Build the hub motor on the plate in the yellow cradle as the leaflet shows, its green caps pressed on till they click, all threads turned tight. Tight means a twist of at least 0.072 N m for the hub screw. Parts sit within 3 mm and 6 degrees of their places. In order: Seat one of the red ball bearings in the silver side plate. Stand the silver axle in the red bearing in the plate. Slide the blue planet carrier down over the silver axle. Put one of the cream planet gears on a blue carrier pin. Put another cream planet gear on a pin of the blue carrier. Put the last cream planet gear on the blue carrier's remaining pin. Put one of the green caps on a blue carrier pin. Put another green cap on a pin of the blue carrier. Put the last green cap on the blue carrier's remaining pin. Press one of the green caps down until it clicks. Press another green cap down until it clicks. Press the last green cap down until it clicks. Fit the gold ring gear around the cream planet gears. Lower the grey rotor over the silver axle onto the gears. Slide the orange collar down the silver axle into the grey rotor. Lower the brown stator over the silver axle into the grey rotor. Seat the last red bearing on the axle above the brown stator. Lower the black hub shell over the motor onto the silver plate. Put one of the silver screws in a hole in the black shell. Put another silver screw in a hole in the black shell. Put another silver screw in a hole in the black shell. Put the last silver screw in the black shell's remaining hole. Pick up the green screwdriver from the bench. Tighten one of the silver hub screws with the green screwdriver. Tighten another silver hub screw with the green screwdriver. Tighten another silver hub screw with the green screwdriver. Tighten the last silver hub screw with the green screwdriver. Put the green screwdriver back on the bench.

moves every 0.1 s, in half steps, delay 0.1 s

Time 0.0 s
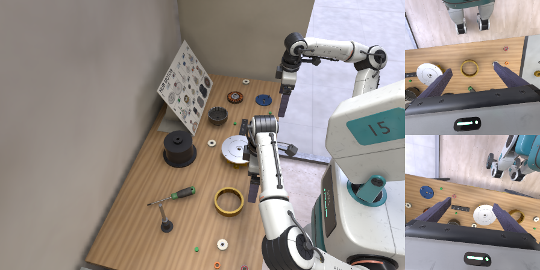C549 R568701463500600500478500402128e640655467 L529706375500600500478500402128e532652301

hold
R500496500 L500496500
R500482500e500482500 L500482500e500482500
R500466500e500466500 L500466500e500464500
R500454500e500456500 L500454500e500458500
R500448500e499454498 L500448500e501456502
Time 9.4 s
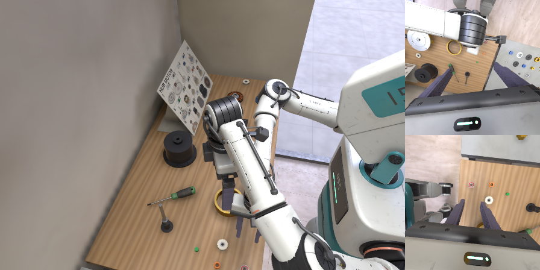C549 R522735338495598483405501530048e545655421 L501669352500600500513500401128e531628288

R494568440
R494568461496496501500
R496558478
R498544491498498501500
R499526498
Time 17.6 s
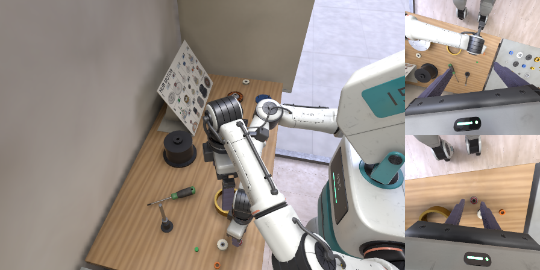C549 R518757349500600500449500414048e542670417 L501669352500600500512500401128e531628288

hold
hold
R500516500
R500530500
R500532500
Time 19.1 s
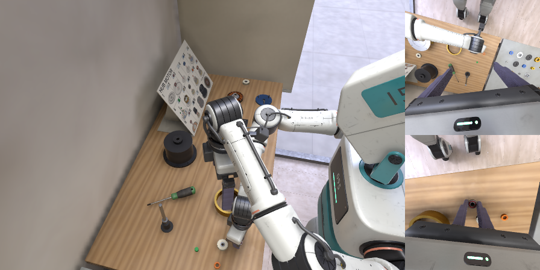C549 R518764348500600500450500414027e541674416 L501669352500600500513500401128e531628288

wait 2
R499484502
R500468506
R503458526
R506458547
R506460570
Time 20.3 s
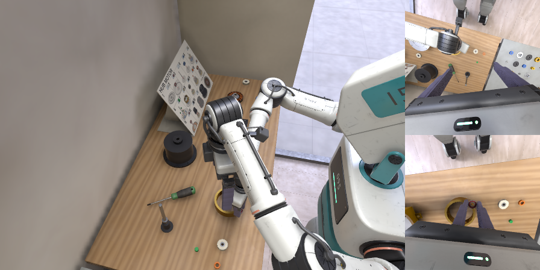C549 R520749374500600499450499414027e550665442 L501669352500600500512500401128e531628288

R509484602
R509486604
R507488603
R507490603
R509492604e568496556
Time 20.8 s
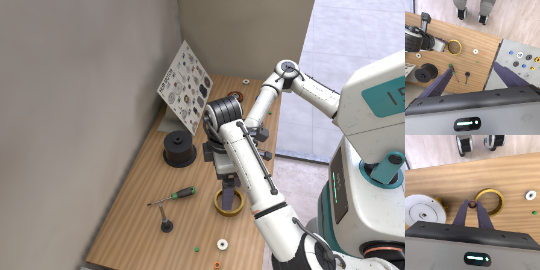C549 R522745403500600499450499414027e566663463 L501669352500600500512500401128e531628288

R509492604
R507492602
R508496600
R507500589
R506504576
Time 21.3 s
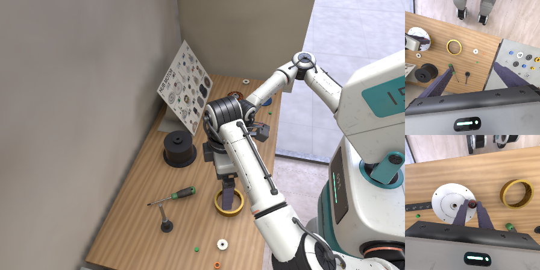C549 R525743429500600499450499414027e585665476 L501669352500600500512500401128e531628288

R504510555
R503514536
R501510519
hold
hold
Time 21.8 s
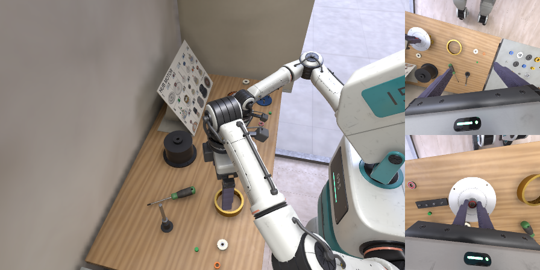C549 R526745445500600500450500414027e592668480 L501669352500600500513500401128e531628288

hold
R499508498
R499516498
R500518500
R500512500
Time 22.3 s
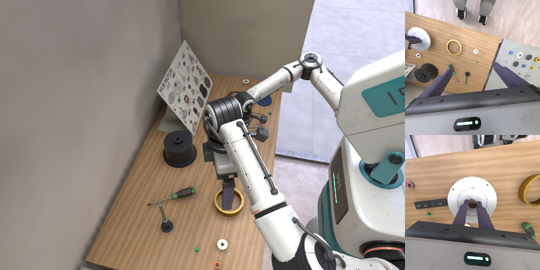C549 R526748445500600500450500414027e592668480 L501669352500600500513500401128e531628288

R500506500
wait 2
R500502500500498500511
hold
R500502500500500500500
hold
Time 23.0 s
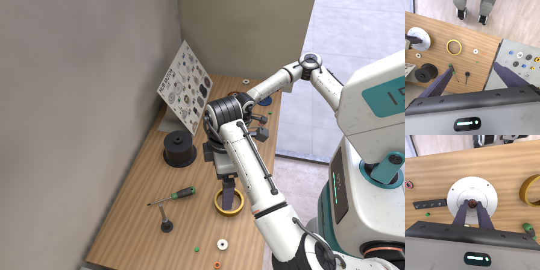C549 R526749445500600500450500413037e592669480 L501669352500600500512500401128e531628288

R500494500e504492501
R500484500e501486498
R500482500
hold
hold
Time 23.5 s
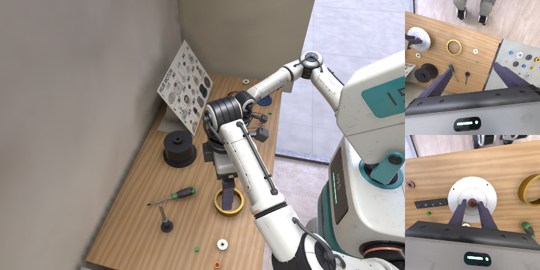C549 R526746445500600500450500413038e592667480 L501669352500600500513500401128e531628288

R500500500500500500478
hold
hold
hold
hold
hold
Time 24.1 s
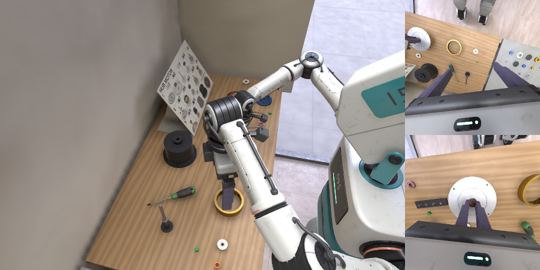C549 R526746445500600500450500413016e592667480 L501669352500600500512500401128e531628288

hold
R500508500
R500516500
R500518500
R500522500
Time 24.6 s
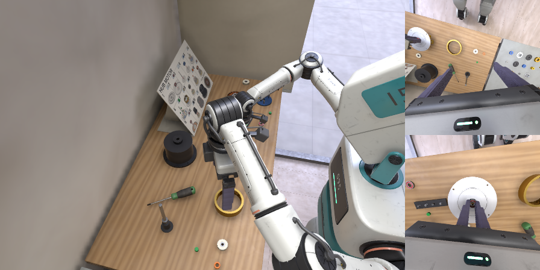C549 R526747445500600500450500413016e592667480 L501669352500600500512500401128e531628288

R500530500
R500536500
hold
hold
R500540500
hold
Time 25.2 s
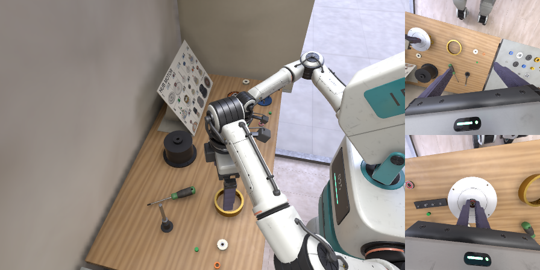C549 R526747445499600500450500414016e592668480 L502669351500600500512500401128e531628288

R500542500
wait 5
R500544500
R501546502
R501548502
R501546502
hold
hold
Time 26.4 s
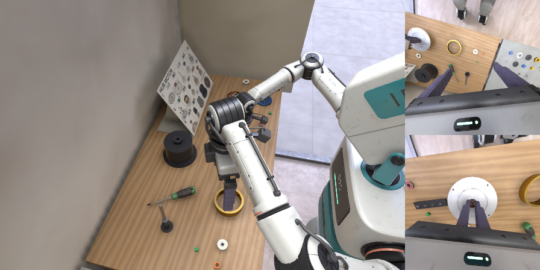C549 R526748445499600501450500414016e592668480 L502669351500600500513500401128e531628288

R502528501
R501508502
R500484506
R499460512500504500500
R495446532499514502500
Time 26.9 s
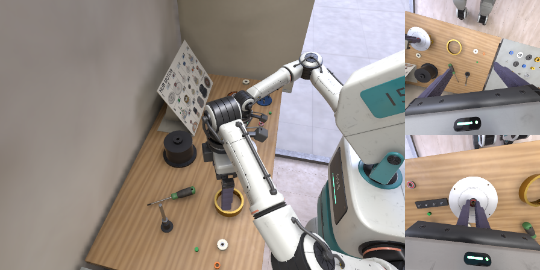C549 R526745446501600500449500414016e592668480 L501669352500600500513500401128e531628288

R489452555499522502500
R486460575500530500500
R484466589501534498500e510490503
R483472593500534500500e504490501
R483476593502534501500e502490499
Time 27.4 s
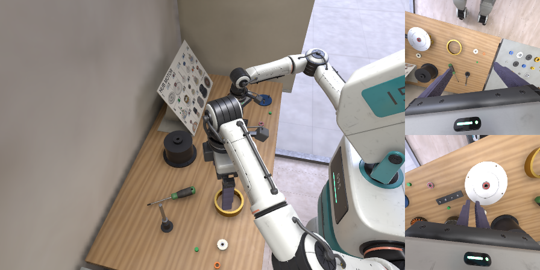C549 R523733465500600499429500430016e597665481 L501669352500600500512500401128e531628288

R482480595502534501500
R483482593502534501500
R484486581502534501500
R487490569502532501500
R490492553502524501500
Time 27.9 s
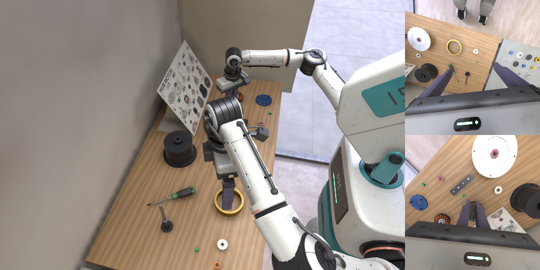C549 R519728489500600499410500456016e594664480 L501669352500600500512500401128e531628288

R492496537502516501500
R495498519
hold
hold
hold
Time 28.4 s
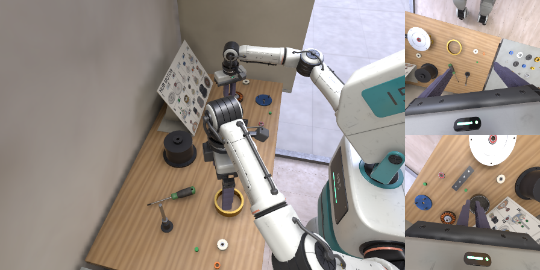C549 R518727496500600500406500466016e591663479 L501669352500600500512500401128e531628288

hold
B500500494
B500500484
B500500473
R503502503500502500500 L501500502 B500500462
B500500452
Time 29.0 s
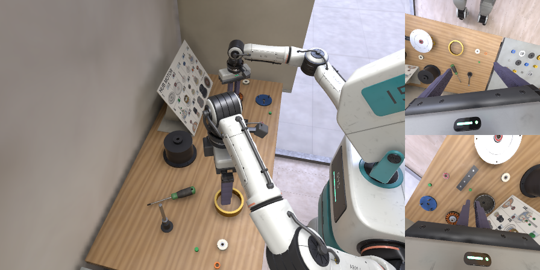C549 R525727500500600500405500470016e597663480 L501669357500600500508500400128e529628292

L501500502 B500500444
R502500501 B500500437
L499500502 B500500431
B500500426
B500500424
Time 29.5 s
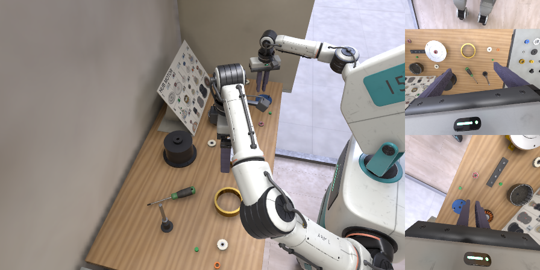C549 R562727517500600500400500493016e628664481 L507669383500600500485500401128e519628314

B500500424
B500500425
B500500427
B500500431
B500500437
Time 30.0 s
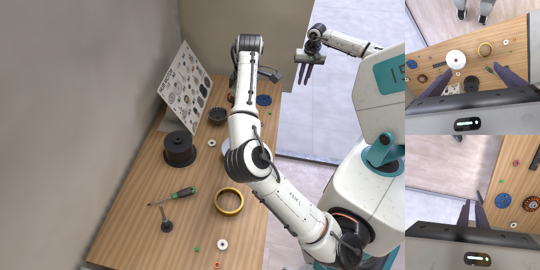C549 R614727526500600500402500522016e667664472 L522669414500600500457500410128e514628344

B500500445
B500500453
B500500463
R498500499 B500500474
B500500485
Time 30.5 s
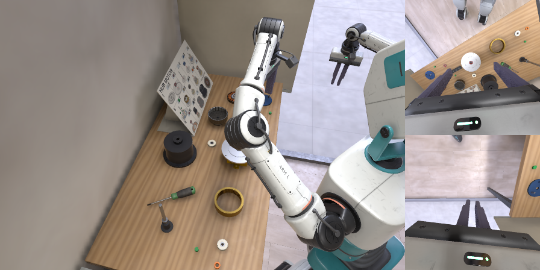C549 R651727523500600500409500541016e692664459 L538669431500600500440500420128e516628365

R496500501 L497500497 B501500496
B506500511
B515500527
R495500503 B525501542
R493502502498498499500 L495504503 B533502555
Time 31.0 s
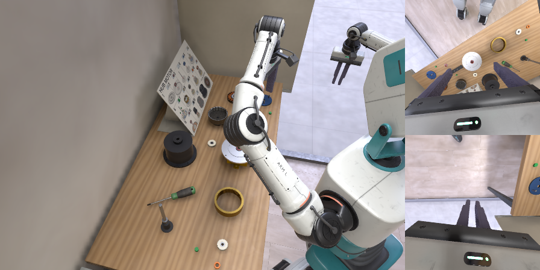C549 R647727526500600501408499540016e688664463 L536669432500600500441500419128e514628366

B537502563
L496502499 B538502567
R500498500 B538502566
B535502561
B530502551
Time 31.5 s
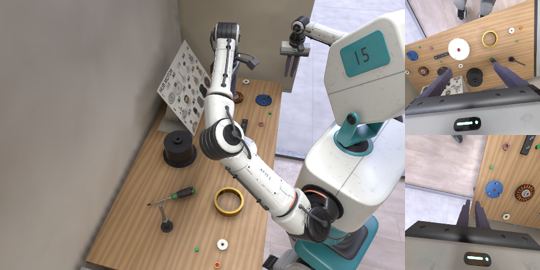C549 R590727543500600500401500516016e645663492 L504669426500600500462500408128e499628356

L502498499 B522501538
R504500499 B513501523
R506500500
R506498500 L506498502
R504498501
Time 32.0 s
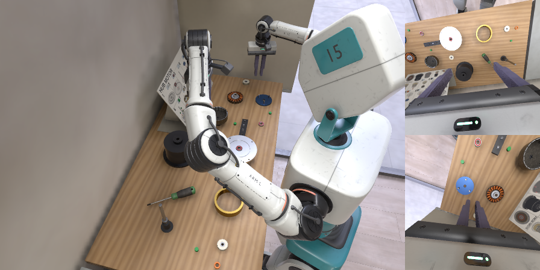C549 R559727547500600500400500504016e620663503 L489669420500600500474500404128e493628349

hold
hold
hold
hold
L500500500
hold
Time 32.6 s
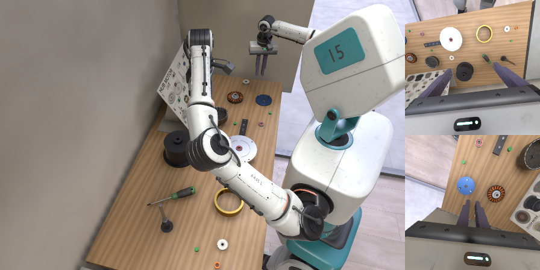C549 R560727547500600500400500504016e621664503 L490669420500600500473500404128e493628350

hold
L492508485500500500460
L479516469500500500460
L467524454500500500460
L462532442500500500460
L454538432500500500460
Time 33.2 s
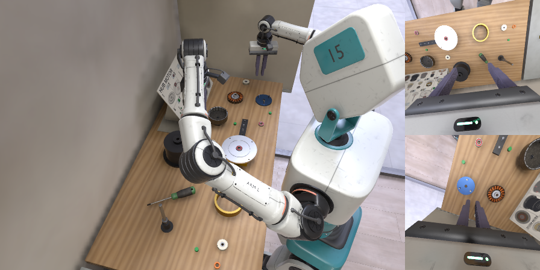C549 R560727547500600500400500504016e621664503 L484674413500600500473500404083e489630343

L450542424500500500463e476526423
L449546422e480528422
L449546422e483532425
L448550424e486536430
L450550424e489538433
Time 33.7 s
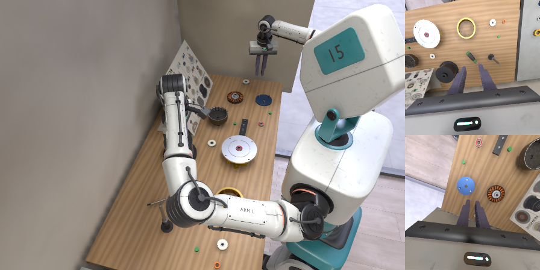C549 R560727547500600500400500504016e621664503 L470686392500600501474501404038e482638322

L452554427e495540436
L453556429498498499500e498542439
L456558434e500538446
L460558441
L469556454
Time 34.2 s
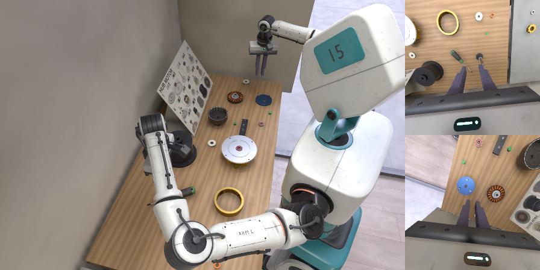C549 R560727547500600500400500504016e621663503 L457702372500600500474500403038e481650304

L478554467
L485546479
L492536490
L497520495
hold
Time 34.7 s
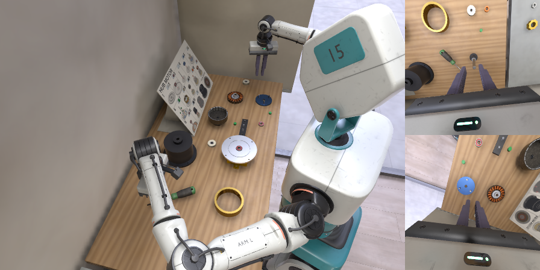C549 R560727547500600500400500504016e621663503 L452714365500600500474500403038e481657297

hold
hold
L494512498
L489526495
L491536495
L497542497
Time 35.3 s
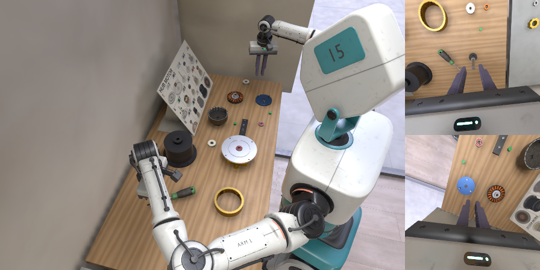C549 R560727547500600500400500504016e621663503 L451717365500600500474500403038e481659297

L500544500
L500542500e501506496
L500532500
L500522500
L500512500
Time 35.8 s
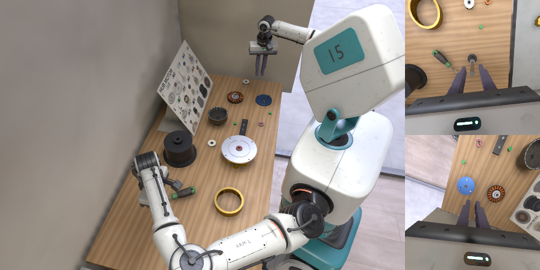C549 R560727547500600500400500504016e621664503 L451728365500600500474500403038e481661296

hold
hold
L500500500500500500462
hold
hold
hold
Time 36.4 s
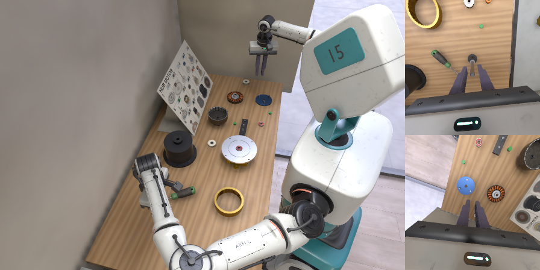C549 R560727547500600500400500504016e621664503 L451730365500600500474500403021e480662296

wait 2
L500496500
L500482500
L499466502
L501450502
L503442503
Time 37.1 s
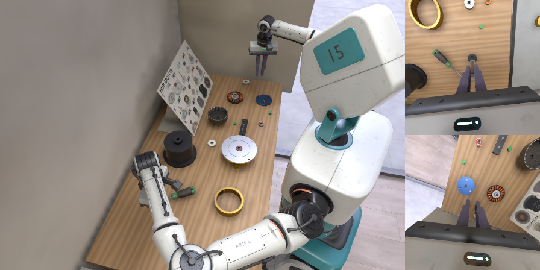C549 R560727547500600500400500504016e621664503 L451726365500600500474500403011e481661296

L516448517
L530460533
L546470550e494476529
L559474564e493470542
L567480572e493468550
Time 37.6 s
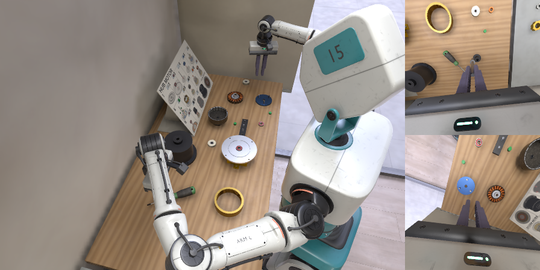C549 R560727547500600500400500504016e621664503 L457714371500600500474500403011e480656301

L570484577
L572486578
L572490578
L572492578
L572492578e505474574
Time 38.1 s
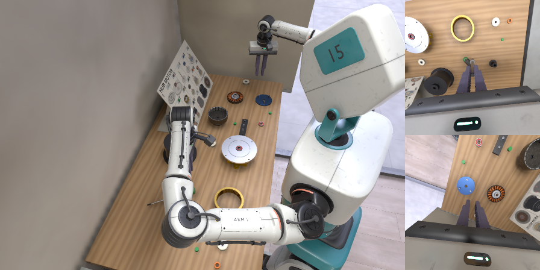C549 R560727547500600500400500504016e621664503 L477710392500600499474499403011e478648318

L572494578e510472577
L571494580e513478580
L572494578e519482584
L572496578e523484583
L572496578e529488585
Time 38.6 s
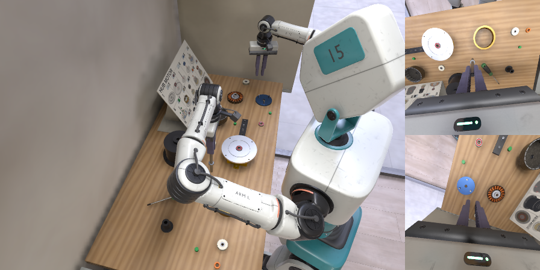C549 R560727547500600500400500504016e621664503 L497708414500600499474499403011e482642341

L572498578e533492584
L570500577e540494581
L569502575e543498578
L563504567e541502569
L553506558e538506558
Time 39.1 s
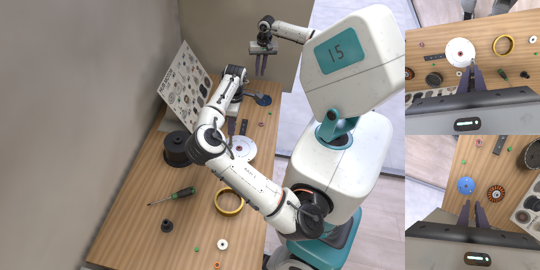C549 R560727547500600500400500504016e621664503 L515708433500600499474499403011e492639365

L536512541e528508541
L524514527e518508526
L511508513
hold
hold
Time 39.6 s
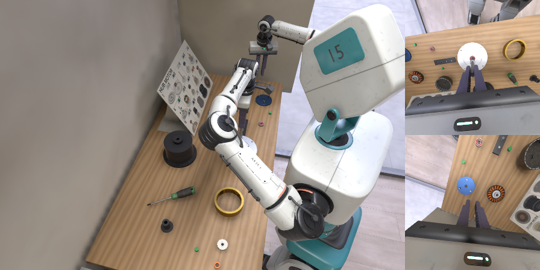C549 R560727547500600500400500504016e621664503 L527711445500600500474500403011e499641376

L500510500
L500520500
L501522498
L499516498
L500508500
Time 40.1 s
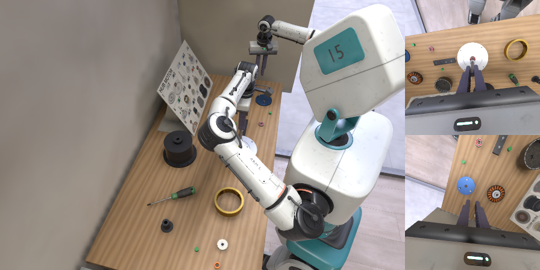C549 R560727547500600500400500504016e621664503 L527714445500600500474500403011e499643376

hold
hold
hold
L500514500
L500530500
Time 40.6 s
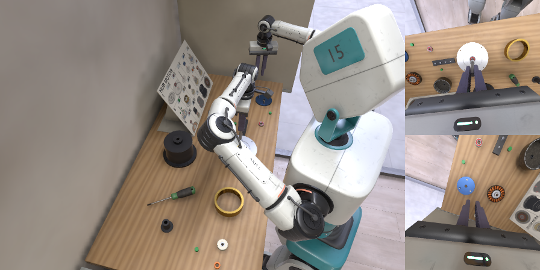C549 R560727547500600500400500504016e621664503 L527716445500600500474500403011e498643376

L500542500
L500546500
L501538498e497510503
L500526500
L500512500
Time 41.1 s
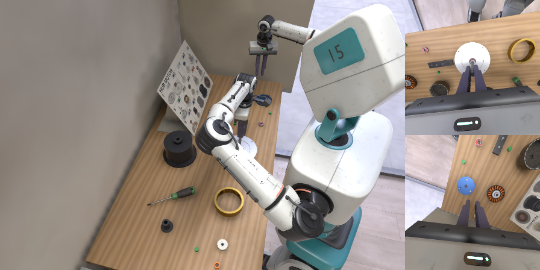C549 R560727547500600500400500504016e621664503 L526726445500600500474500403011e497648377

hold
hold
L502502501500500500517
hold
hold
L500502500
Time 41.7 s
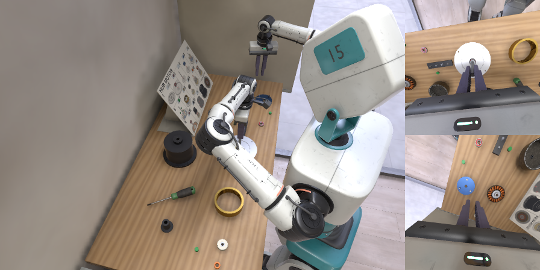C549 R560727547500600500400500504016e621664503 L527728445500600500474500403017e497648377

hold
hold
R504508495498502499540 L500490500
R512524487496504501540 L500470500
R523544477491510502540 L500454500
